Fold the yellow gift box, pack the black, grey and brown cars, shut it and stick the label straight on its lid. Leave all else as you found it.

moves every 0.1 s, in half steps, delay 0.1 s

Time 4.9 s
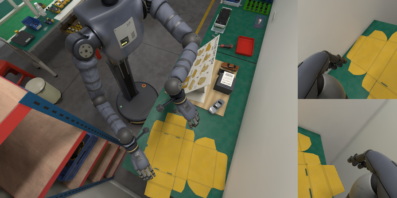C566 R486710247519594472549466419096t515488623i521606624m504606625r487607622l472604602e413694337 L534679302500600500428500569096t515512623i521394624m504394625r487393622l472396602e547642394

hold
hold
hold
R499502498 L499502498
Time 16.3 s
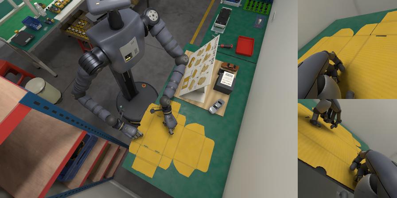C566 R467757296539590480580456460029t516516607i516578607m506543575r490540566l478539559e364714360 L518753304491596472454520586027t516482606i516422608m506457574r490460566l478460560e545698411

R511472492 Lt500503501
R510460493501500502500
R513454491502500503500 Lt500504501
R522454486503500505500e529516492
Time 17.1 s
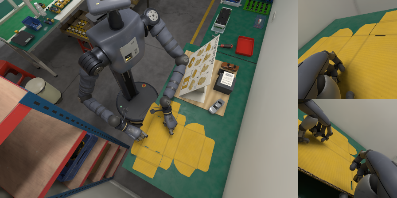C566 R476742292537592484581460458031t516515608i516578607m506543575r490540566l478539559e374720355 L518753304490596473454520586028t515482606i516422608m506457574r490460566l478460560e545698410

R555490473513500508500
R557500474515500511500t501502498 Lt501506501
R557512474517498513500
R551520476517498513500 Lt500507501
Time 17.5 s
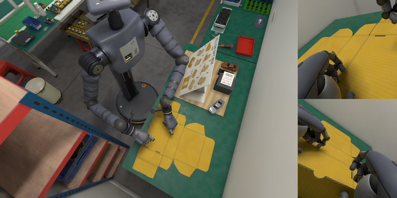C566 R487740287531595494584470454030t516516607i516578607m506543575r490540566l478539559e386722344 L518753304490596473454520586028t516482607i516422608m506457574r490460566l478460560e545698410

R544526479515498511500t500502499
R536530484514498510500
R528528487510498507500
R516522491 Lt500507501
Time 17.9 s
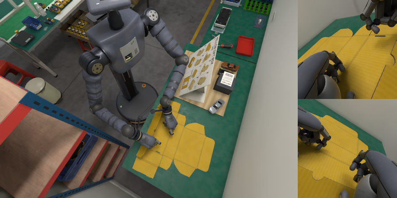C566 R494744284524597503586480453029t516517607i516578607m506543575r490540566l478539559e397722335 L518753304490596473454520586028t516483607i516422608m506457574r490460566l478460560e545698410

hold
R511518495 Lt501509500
hold
R512518496t499502499
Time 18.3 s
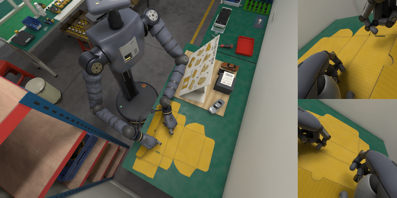C566 R494744284522597505587483453030t517516607i516578607m506543575r490540566l478539559e399722334 L518753304491596473454520586028t516482607i516422608m506457574r490460566l478460560e545698410

Re511508509 Lt501510500
R511518495e526518526
Rt499502499e542526541
Re552526549 Lt501510499
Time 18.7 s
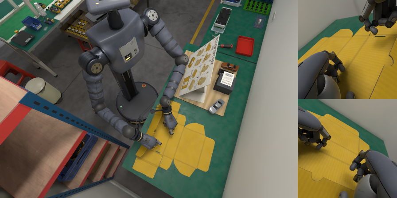C566 R495744284522597505587483453030t517515607i516578607m506543575r490540566l478539559e401723336 L518753304491596473454520586028t516483607i516422608m506457574r490460566l478460560e545698410

Re555524549 Lt501510499
Rt498503499e558520547
Re556516544 Lt501511499
hold
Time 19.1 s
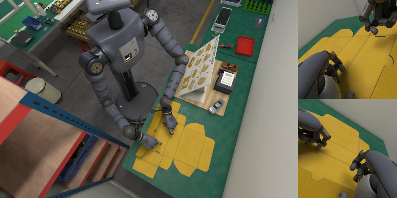C566 R495745284522597505587483453030t516515607i516578607m506543575r490540566l478539559e412728345 L518753304491596473454520586028t516483608i516422608m506457574r490460566l478460560e545698410

hold
Lt501511498
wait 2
R492502503499500498500t498504499e471500501 L500510507
R469488512497498495500e445500505 L498486511t500511497
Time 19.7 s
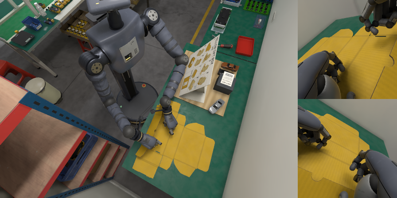C566 R495745284522597505587483453030t516515607i516578607m506543575r490540566l478539559e416729348 L518753304491596473453520586029t516483608i516422608m506457574r490460566l478460560e545698410

R443486524497498495500 L496456515499496498500
R424482535498498497500 L492430523498494497500t499498498
R433466533500496497500t500499500 L483434542500488493500t500494498e517486510
R461452521503492498500t501498500 L475450555502482489500t500493498e507494507
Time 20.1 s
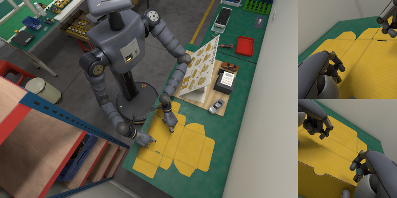C566 R484741289524597503587480454027t514519606i516578607m506543575r490540566l478539559e403729352 L517745307492596473452520585036t516491608i516422608m506457574r490460566l478460560e548696412

R508464504508482497500t502497501 L471464560504478485500t500496499e496506501
R546482492510472493500 L469476567506474484500e485514496
R561494489511466492500 L464480570506474484500e479518491
R563496489511466492500 L460482571504476485500e472520485
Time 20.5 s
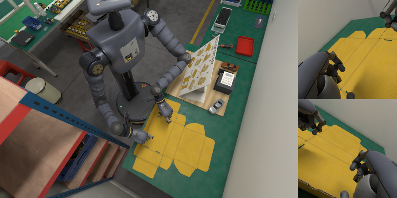C566 R484733291527596511591478465029t516516607i516578607m506543575r490540566l478539559e402727346 L512735320506596474441524577030t516484607i516422608m506457574r490460566l478460560e548697413

R565502488510468493500 L452490571505478487500e467522484
R567512487510470493500 L447496567505482489500e461524484
R566540485507480495500 L443508561503488493500e462526488
R561568486503492498500 L442522554502494496500
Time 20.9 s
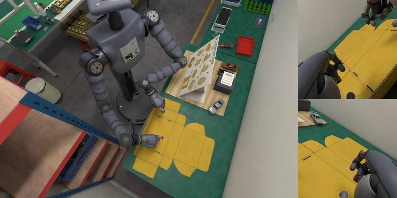C566 R498734288528593525596475487030t516516607i516578607m506543575r490540566l478539559e414723333 L503732336519596478432529567030t516484607i516422608m506457574r490460566l478460560e542702410

R551580488 L453536541
R537578490 L469546529
R518564494 L490548514
R506546498 L507542500
